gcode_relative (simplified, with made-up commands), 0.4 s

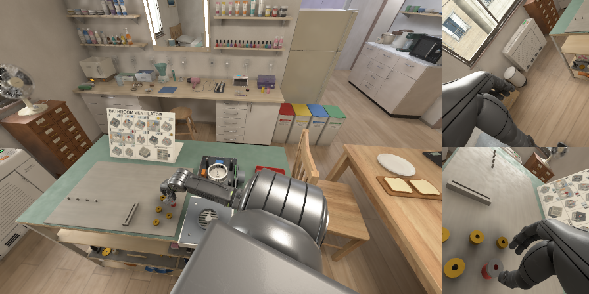R 486 -335 86, 0 0 -100, 99 -12 0, 35, tips 13 16 105, 20 63 105, 6 63 105, -8 34 56, -18 33 50. L 384 415 421, 0 0 -100, -100 0 0, 81, tips 13 10 103, 18 -89 104, 3 -90 105, -11 -90 102, -24 -88 86. Base. Head -62 42. Camera 91 -73 757, 34 -66 -67, -89 -46 0

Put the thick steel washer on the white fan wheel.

T1 G91 G1 X-0.7 Y0.9 Z-20.2 A0.0 B0.0 C0.0 S34.4
